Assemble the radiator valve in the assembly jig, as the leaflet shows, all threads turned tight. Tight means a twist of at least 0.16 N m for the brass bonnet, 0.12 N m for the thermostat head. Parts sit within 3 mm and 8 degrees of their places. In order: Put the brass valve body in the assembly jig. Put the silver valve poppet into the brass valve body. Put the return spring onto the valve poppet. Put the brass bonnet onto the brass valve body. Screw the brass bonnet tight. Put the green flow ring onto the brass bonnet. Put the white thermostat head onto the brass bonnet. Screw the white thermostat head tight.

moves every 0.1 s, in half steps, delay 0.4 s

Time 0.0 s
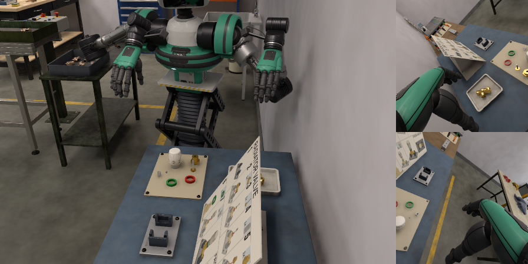C529 R442607522500600500465500406096t515488623i521606624m504606625r487607622l472604602e391593596 L551608511500600501535499594096t515512623i521394624m504394625r487393622l472396602e579629574

hold
Rm500498500
Ri498500500m500481499r500489501l500498501
Ri496500500m500456485r500458494l502476507
Ri495500500m502445462r502437467l506446496
Rm502460456r503450448l507439468
Ri498500500l505462455
Rl501489465
Rm500499494l500500486
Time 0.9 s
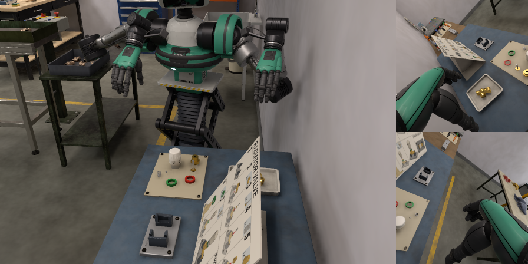C529 R442607522500600500465500406086t515488623i518605624m504572617r487576620l473589608e391593596 L551608511500600501535499594096t515512623i521394624m504394625r487393622l472396602e579629574

Rm500500495r500501495l501500495
Rl501501497 B500499502
Rl500501497 B500496506
Rl500501499 B501493511
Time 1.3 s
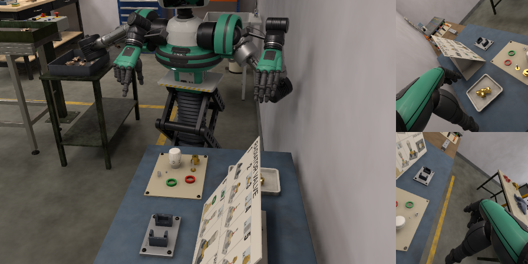C529 R442607522500600500465500406072t515488623i515605624m506543579r490539571l478538564e391593596 L551608511500600501535499594096t515512623i521394624m504394625r487393622l472396602e579629574

B501489517
B501485524
B501482530
B502479535
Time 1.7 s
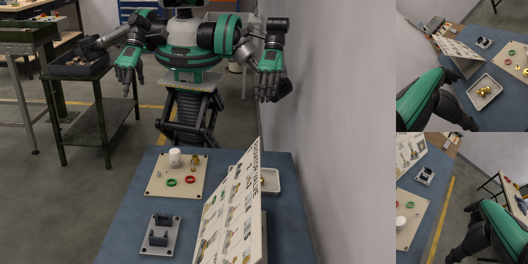C529 R443607522500600500466500406072t515488623i515605624m506544574r490540566l479539560e391593595 L552608512500600501533499594096t515512623i521394624m504394625r487393622l472396602e579629575

B503475540
B503472546
B503469551
B504466555
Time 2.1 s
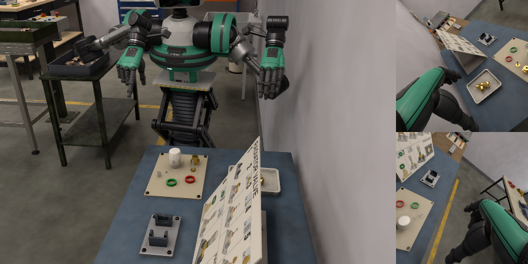C529 R446607520500600500474500404072t515488623i515605624m506544574r490541566l479539560e389593590 L555608519500600501526499597096t515512623i521394624m504394625r487393622l472396602e578629583

L499498501 B504463560
B505461564
B505458568
B505456572
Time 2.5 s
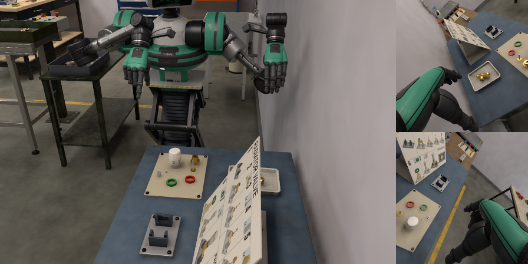C529 R452607518500600500488500401072t515488623i515605624m506544574r490541566l479539560e386593580 L561608533500600501512499599096t515512623i521394624m504394625r487393622l472396602e574629598

B506455575
R499498501 B507453577
B506451579
B506450582
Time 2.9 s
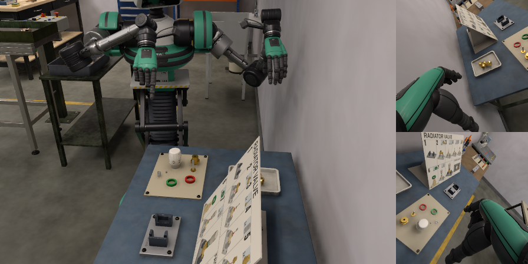C529 R461608517500600500508500400072t515488623i515606624m506544574r490541566l479539560e383593565 L564608553500600501492499600096t515512623i521394624m504394625r487393622l472396602e565629619

B507449583
B508448584
B507448585
B507448586
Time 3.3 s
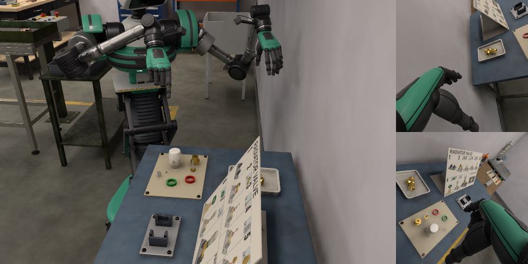C529 R471607518500600500531500405072t515488623i515606624m506544574r490541566l479539560e385593546 L563608577500600501469499595096t515512623i521394624m504394625r487393622l472396602e548629641

B507448586
B507448585
B507449583
B507450582
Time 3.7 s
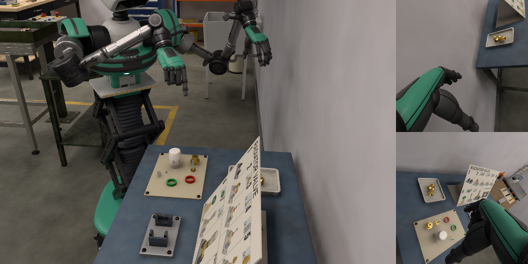C529 R482607521500600500554500416072t515488623i515606624m506544574r490541566l479539560e391593527 L555608602500600501445499584096t515512623i521394624m504394625r487393622l472396602e525629660

B507451581
B507452579
B506453576
B505455572
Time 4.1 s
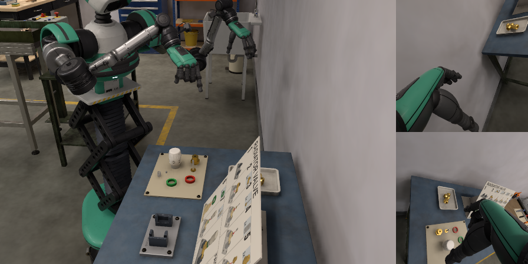C529 R491607528500600500574500433072t515488623i515606624m506544574r490541566l479539560e402593510 L542607625500600500426500567096t515512623i521394624m504394625r487393622l472396602e498629673

B505458569
B505460566
B505462562
B504465557
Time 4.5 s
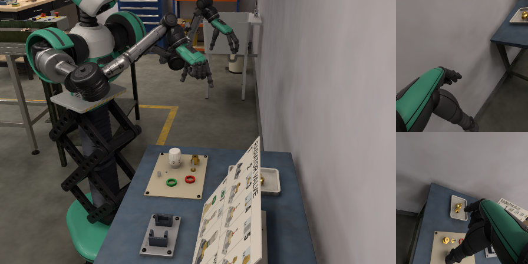C529 R498607535500600500588500452072t515488623i515606624m506544574r490541566l479539560e416593497 L525608641499600500412499548096t515512623i521394624m504394625r487393622l472396602e470629678

B504468553
B503470548
B502473543
B502477537
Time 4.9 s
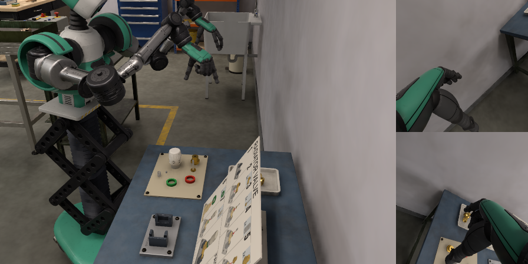C529 R503607543500600500595500470072t515488623i515606624m506544574r490541566l479539560e430593489 L508608652499600500404499530096t515512623i521394624m504394625r487393622l472396602e446629677

B502481532
B501484526
B501488520
B501491515
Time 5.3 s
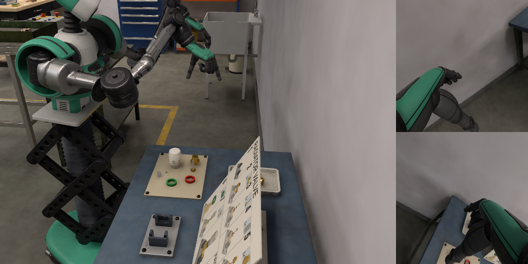C529 R505607548500600500599500484072t515488623i515606624m506544574r490541566l479539560e441593485 L495608657499600500401499516096t515512623i521394624m504394625r487393622l472396602e429629674

B501495509
hold
hold
hold
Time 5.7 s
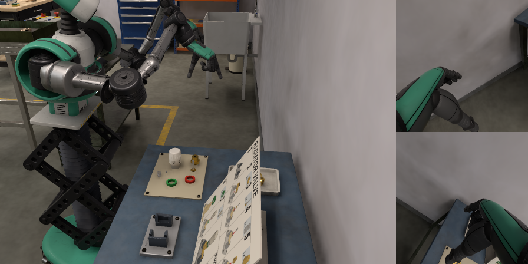C529 R506607552500600500600500491072t515488623i515606624m506544574r490541566l479539560e448593483 L488608659499600500400499509096t515512623i521394624m504394625r487393622l472396602e420629671

hold
hold
R505506490500502500500t500504501i500497501
R512514484500504500500t500509502i500491502
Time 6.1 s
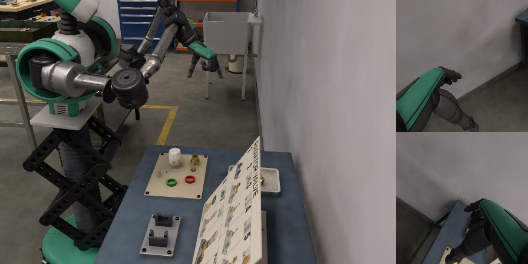C529 R506607552500600500600500492072t515488623i515606624m506544574r490541566l479539560e449593483 L487608660499600500400499508096t515512623i521394624m504394625r487393622l472396602e419629670

R523528469500508500500t500511501i500489501
R534542451500512500500t500513500i500488500
R543554437500514500500t500510500i500489500
R549562432501516499500t500511500i500488500
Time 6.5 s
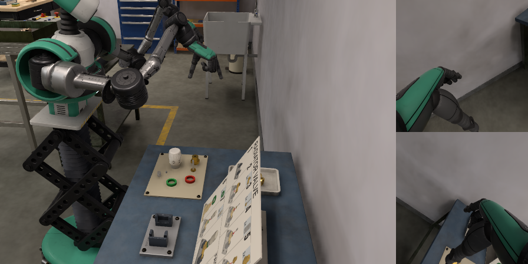C529 R507608551500600500600500491068t515490624i515604624m506544574r490541566l479539560e449593483 L487608660499600500400499508096t515512623i521394624m504394625r487393622l472396602e419629670

R551564428501516499500t500513500i500487500
R551564428500518500500t500511500i500490500
R551564428500518500500t500503500i500495500
R551564431499518499500t500502500i500498500
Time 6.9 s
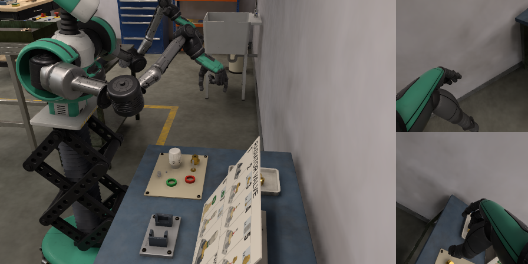C529 R515618540500600500598500482046t515505625i516588625m506544574r490541566l479539560e446597478 L487608660499600500400499508096t515512623i521394624m504394625r487393622l472396602e419629670

R551560431499516499500t500502500
R549562432501516499500t500503500e494524500
R549562429500516497500t500506499i500493499r500500499l500500499e497524505
R549564429499518499500t500501500i500499500r500499500
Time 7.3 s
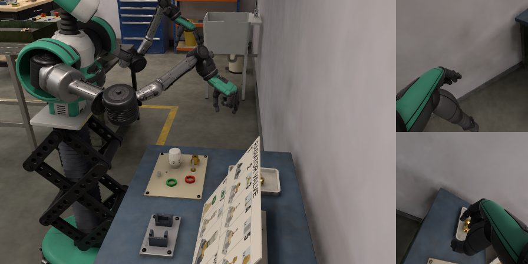C529 R526633524499600500595501469030t515515625i516576625m506543574r490541566l479539560e443602473 L487608660499600500400499508096t515512623i521394624m504394625r487393622l472396602e419629670

R552562429499518499500
R552562432500516497500
R546556437500514497500i499501500l500500501
R538546447499514499500r500501500
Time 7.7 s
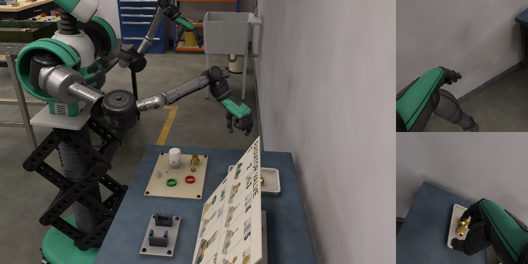C529 R537646508500600500591500458023t515520624i516573625m506543574r490540566l479539559e442606473 L487608660499600500400499508096t515512623i521394624m504394625r487393622l472396602e419629670

R527530465499510499500
R518516481500506497500
R509506492
hold
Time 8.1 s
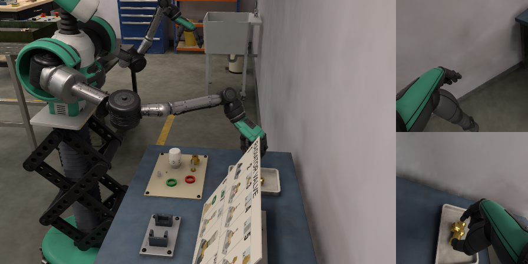C529 R547660494499600500585501447026t515518625i515575625m506543574r490540566l479539560e444608478 L487608660499600500400499508096t515512623i521394624m504394625r487393622l472396602e419629670

hold
hold
hold
hold
